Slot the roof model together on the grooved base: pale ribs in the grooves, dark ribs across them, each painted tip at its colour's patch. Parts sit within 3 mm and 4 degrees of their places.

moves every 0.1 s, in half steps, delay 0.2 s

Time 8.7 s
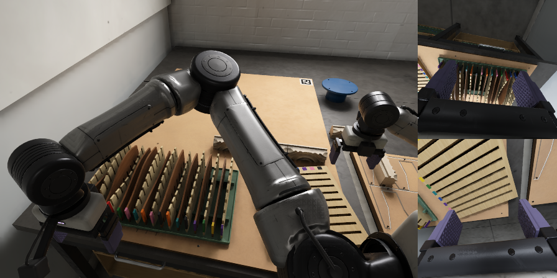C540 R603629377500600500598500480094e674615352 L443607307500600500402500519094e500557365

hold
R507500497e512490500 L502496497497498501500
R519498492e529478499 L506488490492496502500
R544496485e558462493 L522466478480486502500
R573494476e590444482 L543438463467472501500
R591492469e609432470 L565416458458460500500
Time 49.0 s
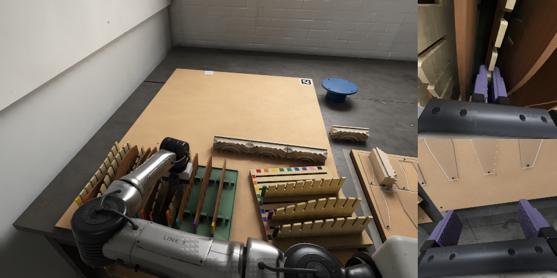C540 R700637341500600500598500481094e746606275 L471671388500600500598500482006e447608311

L500402500
L500426500
L500456500
L500482500
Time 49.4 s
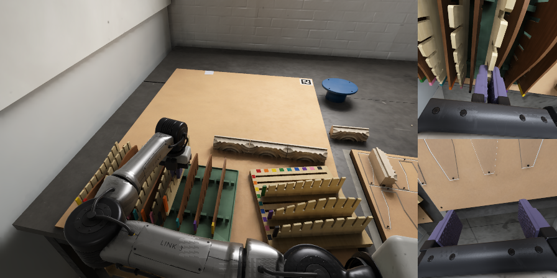C540 R700637341500600500598500481094e746606275 L471651388500600500598500482006e447607310

L502494501
hold
L500500500
L500498500
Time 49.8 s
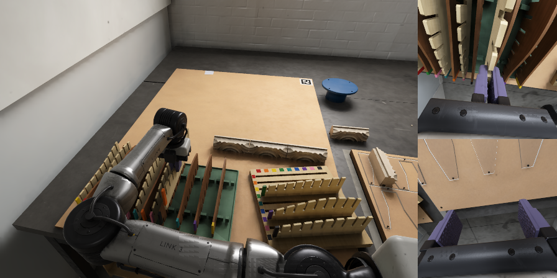C540 R700637341500600500598500481094e746606275 L471645388500600500598500482006e447606310

L509488501500504500500
L523478504501510498500
L554474511501520498500
L587476518500530500500
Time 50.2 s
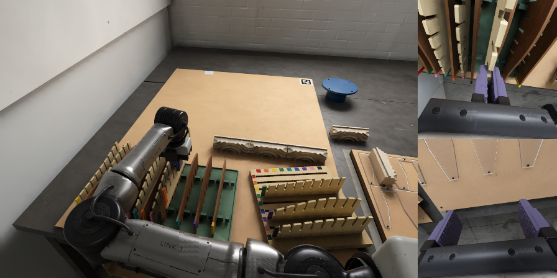C540 R700637341500600500598500481094e746606275 L473644388500600500598500480006e447606311

L611486520502540501500
L622494522503544499500
L624498523501544498500
L624500523501544498500e540484580
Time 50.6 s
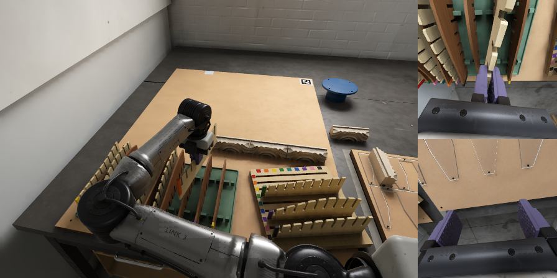C540 R700637341500600500598500481094e746606275 L491640391500600501590501457006e450604319

L624500523501544498500
L625498521501546498500
L627500522501546498500
L627500522502544497500
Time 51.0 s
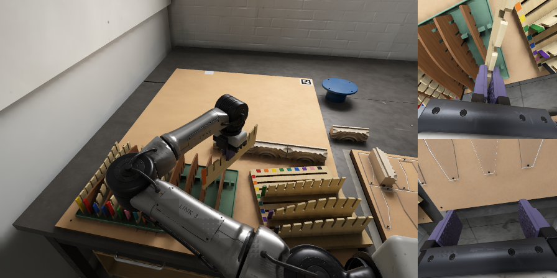C540 R700637341500600500598500481094e746606275 L518639396501600501572500430006e458601336

L624500523502544497500e574488579
L622500522501544498500e580486576
L625498521501544498500
L622500522499544497500
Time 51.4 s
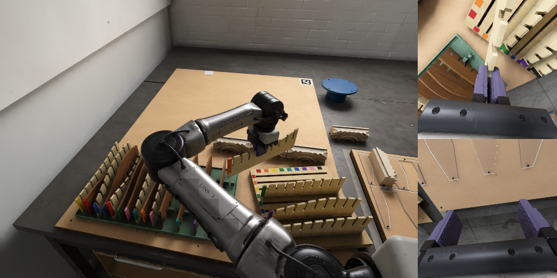C540 R700637341500600500598500481094e746606275 L545640400503600502545500411006e473600353

L616500521499542497500
L602498517501536498500
L568498511501524498500
L535500507501514498500
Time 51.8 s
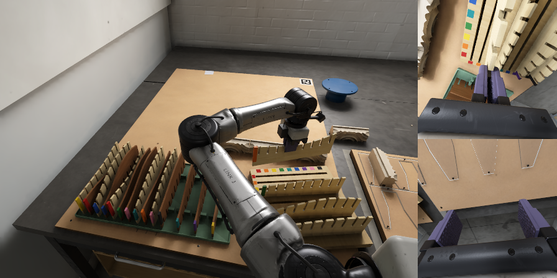C540 R700637341500600500598500481094e746606275 L570640404504600500515499401006e492599368

L511500504
hold
L500500500
hold
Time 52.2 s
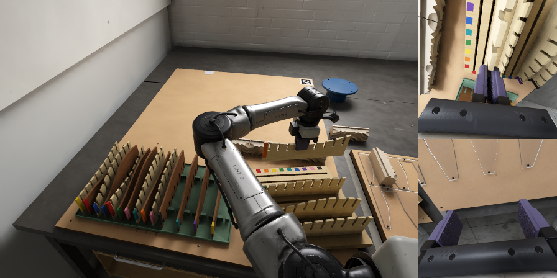C540 R700637341500600500598500481094e746606275 L577640406505600500506500400006e501599372

L500506500
L500534500
L500566500e497526501
L498592499e497534501
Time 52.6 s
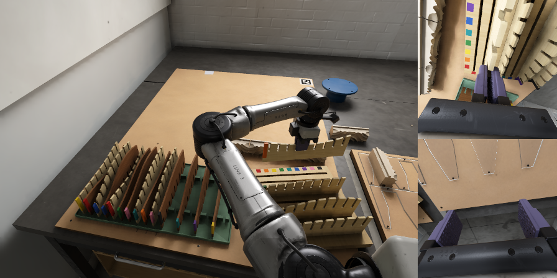C540 R700637341500600500598500481094e746606275 L577641406505600500506500400006e501599372

Re500500500 L500602500e500544500
L500592500
L500572500
L500546500
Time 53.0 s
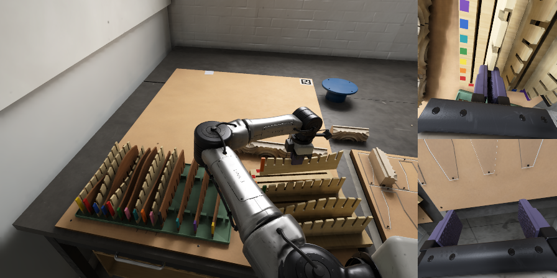C540 R700637341500600500598500481094e746606275 L577660406505600500506500400006e501606372

L498526499501500498500
L496514500
L493510500
L495506501
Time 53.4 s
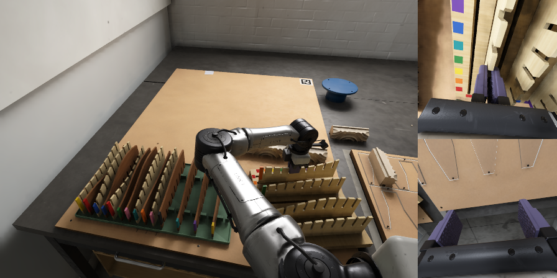C540 R700637341500600500598500481094e746606275 L577669406505600500506500400006e501612372

L496506500501500503500
L499510502500500504500
L500514500500500507500
L502516501500500507500
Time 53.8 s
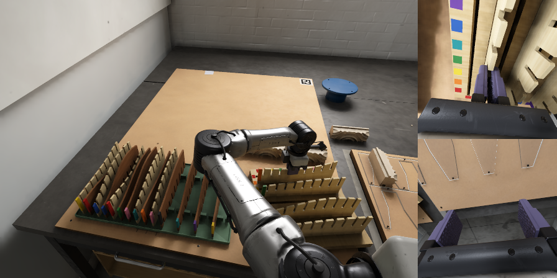C540 R700637341500600500598500481094e746606275 L576671405504600501506500400006e500613372

L502516501499500506500
L502512501
hold
hold
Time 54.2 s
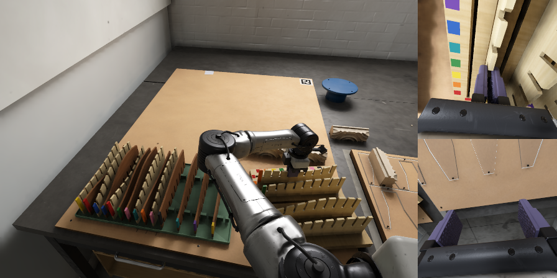C540 R700637341500600500598500481094e746606275 L577674406500600499506499400006e503614373

hold
L500500500500500500514
L500500500500500500509
hold
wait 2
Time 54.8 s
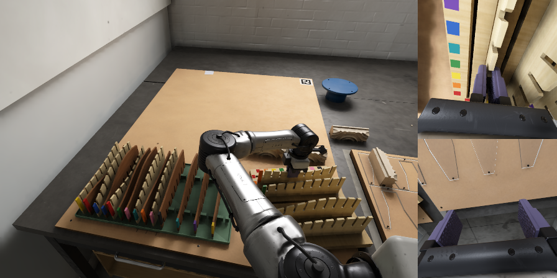C540 R700637341500600500598500481094e746606275 L577674406500600499506500400013e503614373

hold
hold
hold
hold
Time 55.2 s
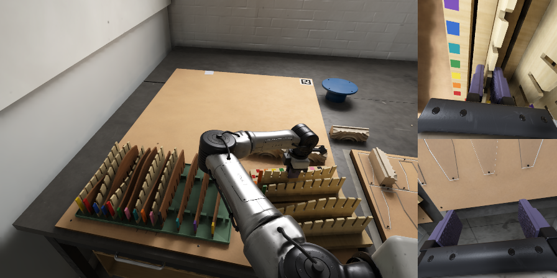C540 R700637341500600500598500481094e746606275 L577674406500600500506500400015e503614373

L500484500
L500464500
L499430502
L493408500500498500500
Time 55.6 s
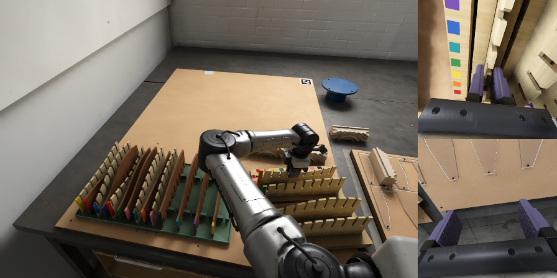C540 R700637341500600500598500481094e746606275 L577672405500600499506499400015e503614373

L471422499500490500500
L443454494500482500500
L408482489500472500500
L383496488500462500500e407490444
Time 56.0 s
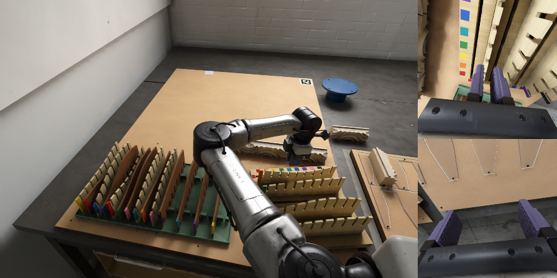C540 R700637341500600500598500481094e746606275 L573656406500600500511500401015e500606372

L370500487500458500500
L368500486500458500500
L368500486499458502500
L368502486499458502500
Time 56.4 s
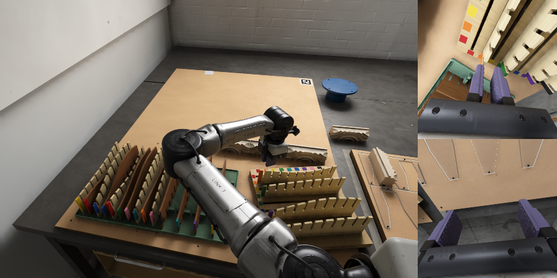C540 R700637341500600500598500481094e746607275 L548655403500600500537500407015e482605361

L367500488500458500500
L367500488500458500500e437498418
L368500486500458500500e445496420
L368500486500458500500
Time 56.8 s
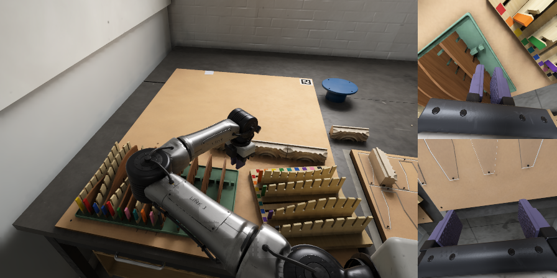C540 R700637341500600500598500481094e746607275 L520655401500600500564500423015e464606345

L368502486499458502500
L368500486499458502500
L368500486500458500500
L370500487500458500500
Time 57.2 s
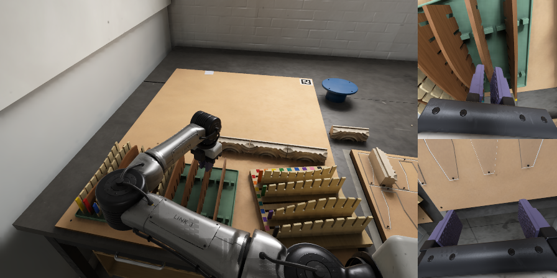C540 R700637341500600500598500481094e746606275 L492655398500600500584500446015e454606328

L379500488500462500500
L392500489499466502500
L427500493501476503500
L462500498502488501500
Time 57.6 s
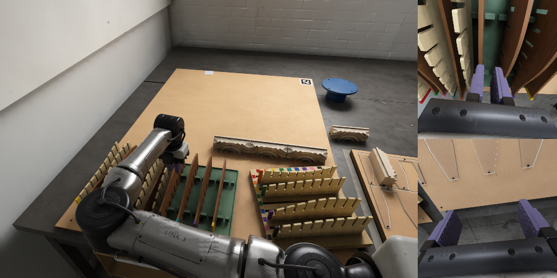C540 R700637341500600500598500481094e746606275 L466655395501600500596499473015e449607316

L486500501500496500500
hold
hold
L502504501
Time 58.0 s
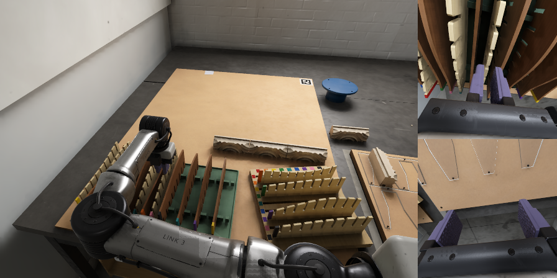C540 R700637341500600500598500480094e746606275 L458655395500600500598500482015e448607314

L502512501
L500524500
L500532500
L500538500
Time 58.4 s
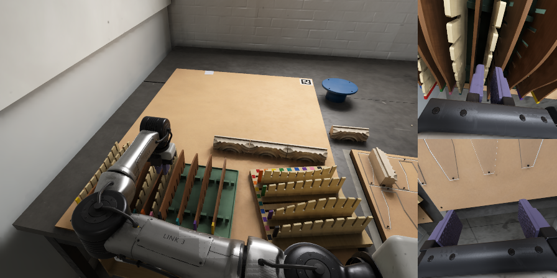C540 R700637341500600500598500481094e746606275 L458657395500600500598500481015e448607314

L500536500
L500526500
L500516500
hold
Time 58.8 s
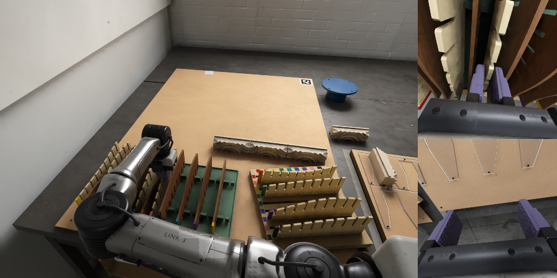C540 R700637341500600500598500481094e746606275 L458664395500600500598500482015e448608315

L500502500
L500500500500500500485
hold
hold
hold
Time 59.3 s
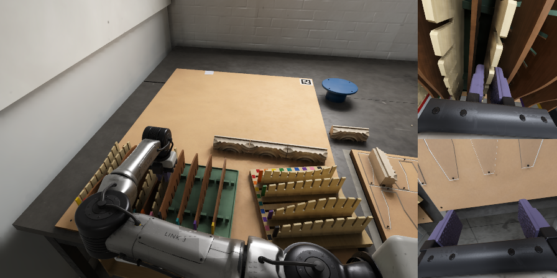C540 R700637341500600500598500481094e746606275 L458666395500600500598500481015e448608315

hold
hold
L500498500
L500488500
L500470500
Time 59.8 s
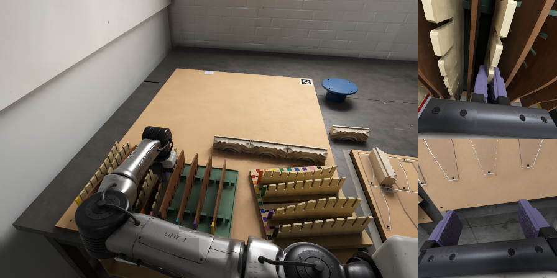C540 R700637341500600500598500481094e746606275 L458666395500600500598500481006e448608315

L500438500
L500410500
L499398502
L499404502
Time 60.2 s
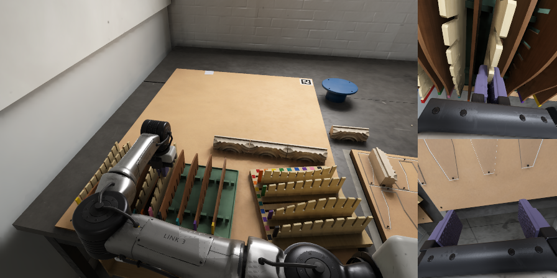C540 R700637341500600500598500481094e746606275 L458657395500600500598500481006e448607314

L502428501
L502456501
L500480500
L500494500
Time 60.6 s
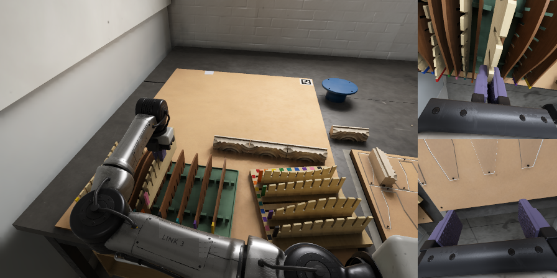C540 R700637341500600500598500481094e746606275 L458639395500600500598500481006e448605315

hold
hold
L509488496502502501500
L526474492502508501500
L559468484500518500500
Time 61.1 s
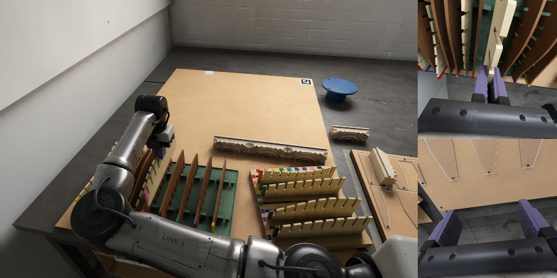C540 R700637341500600500598500481094e746606275 L458638395500600500598500481006e449605315

L592472476501528498500
L617484468501534498500
L629494463501538498500
L635500462500540500500
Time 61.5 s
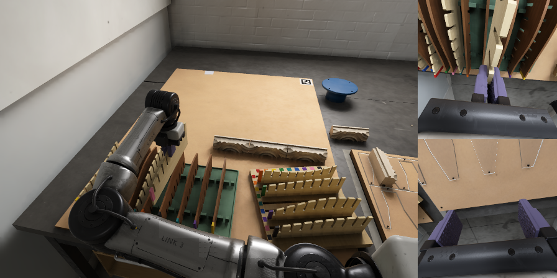C540 R700637341500600500598500481094e746606275 L469632392500600501595500470006e448604314

L635500462501540498500
L634500464499540497500
L634500464499542497500e524494557
L634500464501540498500e533488569
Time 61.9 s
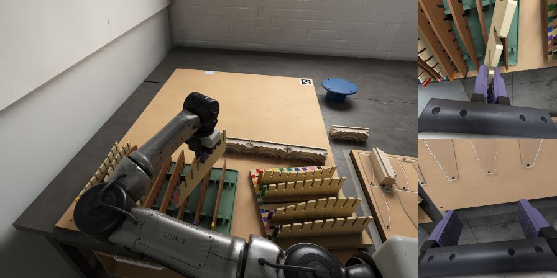C540 R700637341500600500598500481094e746606275 L497631383500600502583501444006e450604319

L634498464501540498500e538488577
L635500462499540497500e553490590
L637500463499540497500e562488595
L637500463499540497500e579486601
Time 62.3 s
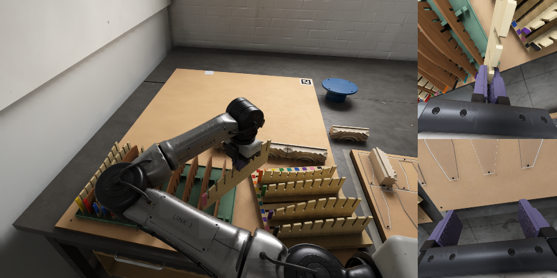C540 R700637341500600500598500481094e746606275 L525631375501600502563501423006e456602332

L635500462501540498500e593486602
L637498463499542497500e607486602
L635500462499540497500e618486594
L627500464499538497500
